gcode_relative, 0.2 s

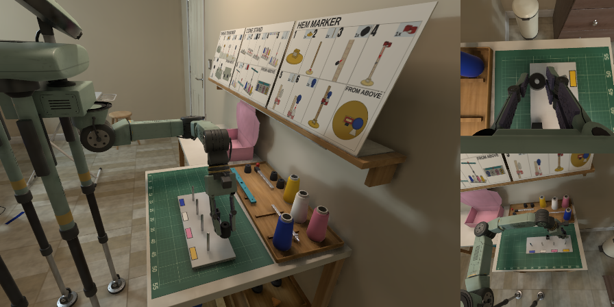R 597 -422 84, -1 -50 -86, -100 2 0, 32. Base. Camera 442 -892 549, 29 85 -43, 95 -31 4

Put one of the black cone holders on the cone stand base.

G91 G1 X-23.7 Y-1.7 Z22.8 A-0.1 B-0.2 C-2.0 S0.0
